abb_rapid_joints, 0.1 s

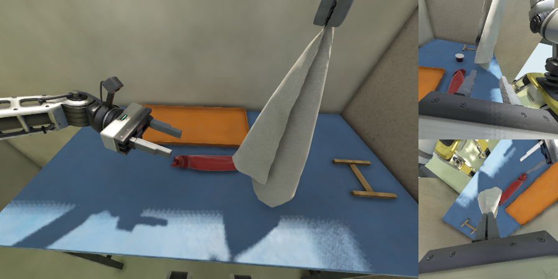R joints 153 29 -109 94 144 -101 97, 324 -108 440, 0 0 -100, 58 81 0, 2. L joints 93 65 -108 112 -13 52 -97, 359 98 207, -18 -95 -26, -98 19 0, 50. Torso joints 384. Base. Camera 121 4 460, 70 3 -71, 4 -100 0
T_ROB_R: MoveAbsJ [152.5,28.6,-109.0,93.8,144.4,-101.5,97.0], vmax, fine, tool0;
T_ROB_R: g_MoveTo 1.9;
T_ROB_L: MoveAbsJ [92.7,65.2,-108.0,111.6,-12.7,52.0,-97.1], vmax, fine, tool0;
T_ROB_L: g_MoveTo 50.5;
Set_torso [384.5];
Set_base [0.0,0.0,0.0];

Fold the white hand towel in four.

T_ROB_R: g_MoveTo 0.2;
T_ROB_L: MoveAbsJ [92.6,64.7,-107.9,111.4,-12.7,51.8,-97.0], vmax, fine, tool0;
T_ROB_L: g_MoveTo 28.5;
Set_base [-0.1,0.0,0.0];
